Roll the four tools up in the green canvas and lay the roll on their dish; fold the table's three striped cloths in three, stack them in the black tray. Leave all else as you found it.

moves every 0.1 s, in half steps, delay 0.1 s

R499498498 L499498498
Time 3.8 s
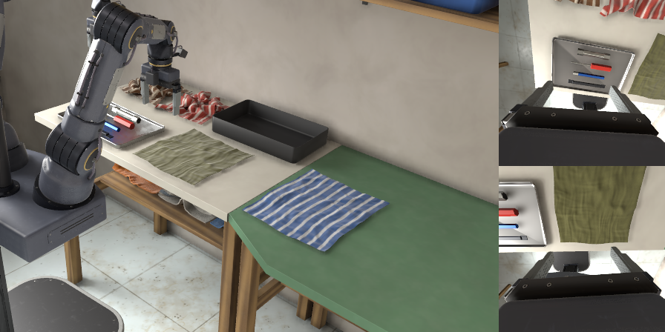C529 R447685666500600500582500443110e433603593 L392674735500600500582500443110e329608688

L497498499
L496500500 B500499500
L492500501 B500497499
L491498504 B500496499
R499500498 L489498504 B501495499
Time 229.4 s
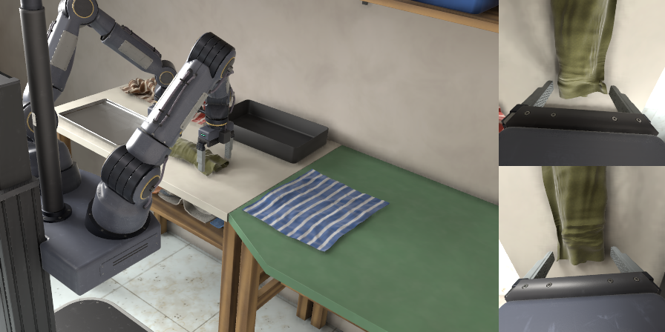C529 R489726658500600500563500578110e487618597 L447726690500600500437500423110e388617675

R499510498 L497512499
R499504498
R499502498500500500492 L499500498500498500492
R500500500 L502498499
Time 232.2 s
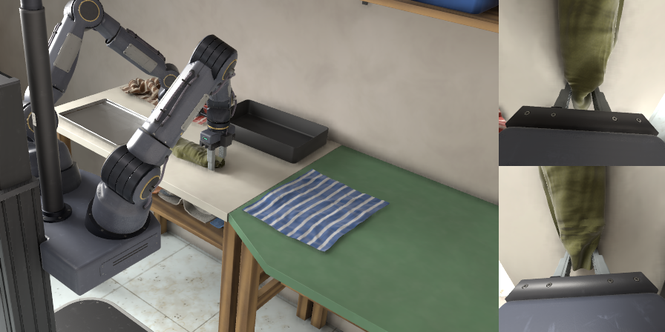C529 R491729660500600500563500578037e488620599 L450728693499600500437500422038e391620677

hold
hold
hold
R497500499500500500490 L500498500500500500490
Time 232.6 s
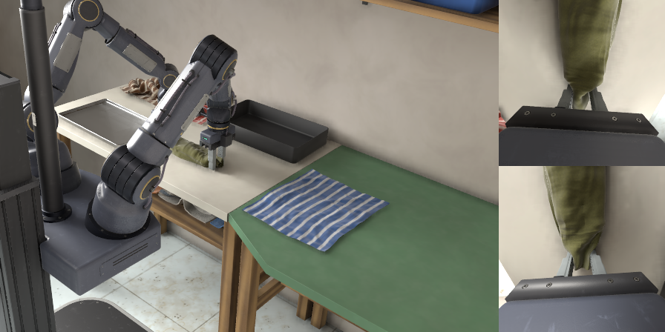C529 R491728660500600500563500578029e488620599 L450729693500600500437500422030e391620677

R497498499500500500490 L500498500500500500490
R499498498500500500490 L499498498502500499490
R500498500500500500490 L499498498502500499490
R500500500500500500490 L499498498500500500490
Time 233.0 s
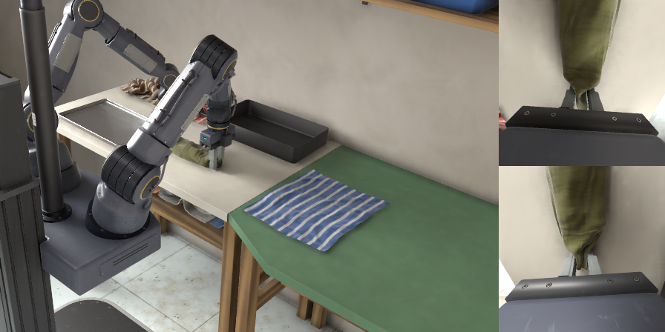C529 R491728660500600500563500578019e488620599 L450728693500600500437500422021e391620677

hold
R499500498500500500494 L499500498500500500495
R499498498500500500495 L499500498500500500494
hold
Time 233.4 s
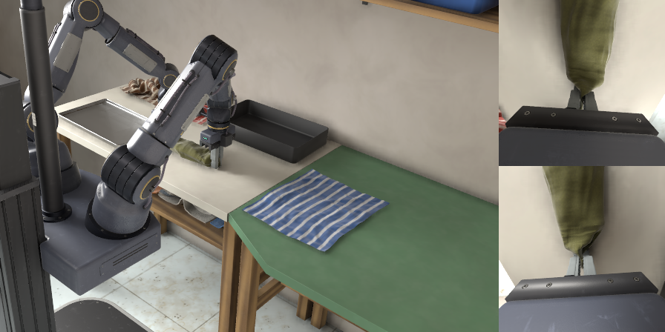C529 R491728660500600500563500578005e488620599 L450728693500600500437500422005e391620677

hold
hold
L497500499500500500490
hold
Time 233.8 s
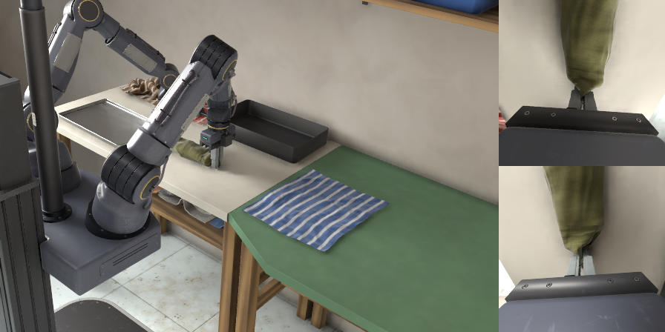C529 R491728660500600500563500578005e488620599 L450728693500600500437500422004e391620677

hold
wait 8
R499496498 L499496498
R497494499 L499492498
R497490499 L499488498
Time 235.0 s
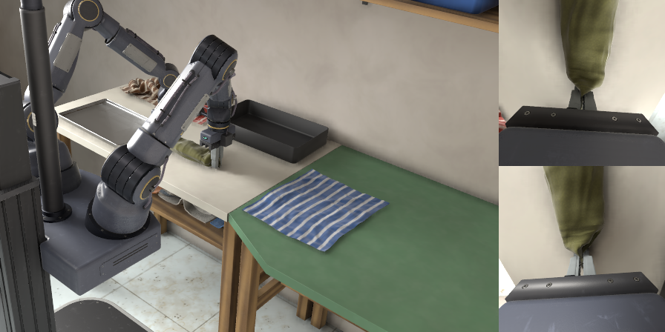C529 R491728660500600500563500578005e488620599 L450728693500600500437500422004e391620677

R497486499 L501486497
R497484499 L501484497500502500500
R497482499 L502482499
R498482501499502498500 L499482498
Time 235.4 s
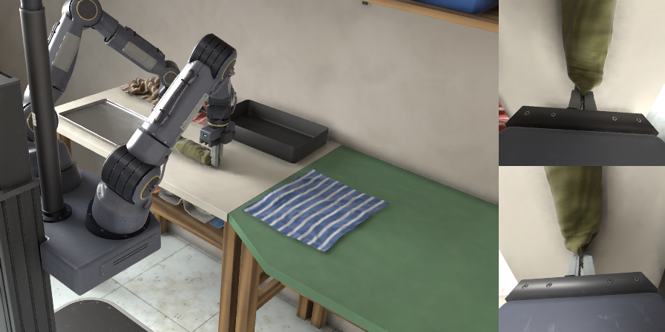C529 R490726660500600500563500578005e487619598 L450726693500600500437500423004e390619677

R498482501 L499482498
R499482498 L499484498
R499484498 L499484498
R497488499 L499486498
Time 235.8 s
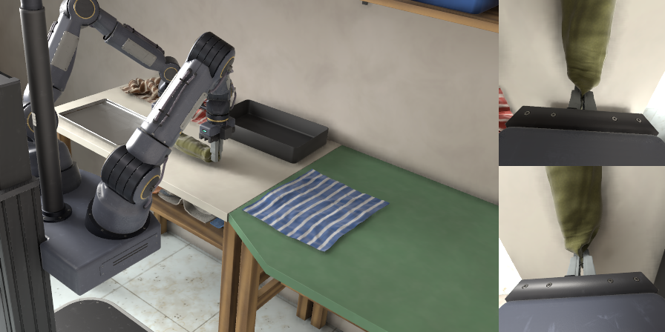C529 R490722660501600500564500577005e486618597 L450722693500600500437500423004e389618676

R498490501 L499490498
R500490500 L500492500
R499492498
L499494498
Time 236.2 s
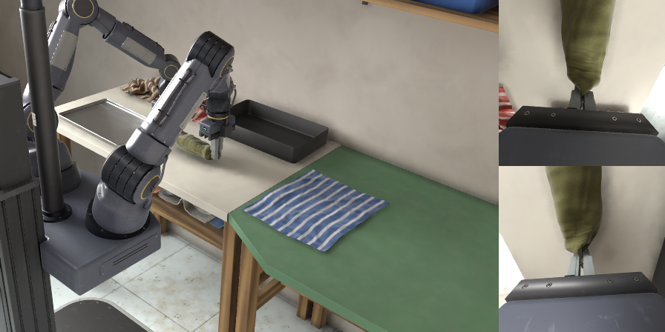C529 R490721660501600500564500577005e486617596 L450721693500600500437500423004e388617675

hold
hold
hold
hold
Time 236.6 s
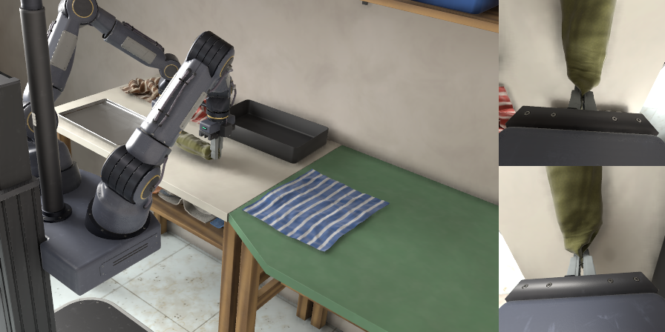C529 R490721660501600500564500577005e486617596 L450720692500600500437500423004e388617675

R494486502503500501500 L494488502
R490476506 L490478506
R480468514 L480470514
R472468522 L471468520
